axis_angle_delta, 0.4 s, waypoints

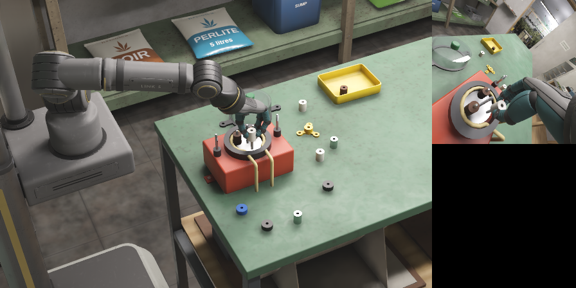R 404 -312 126, 0 0 -100, 100 -4 0, 13, tips 13 25 105, 20 51 106, 6 51 105. Base. Camera -146 -1448 1173, 28 70 -65, 91 -41 -5

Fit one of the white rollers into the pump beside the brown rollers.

position: 0.1 0.1 -1.2; gripper: 0.0; thumb: 0.1 0.9 -0.2; index: -0.1 -0.5 -0.2; middle: 0.0 -0.4 -0.2
base: 0.0 0.0 0.0
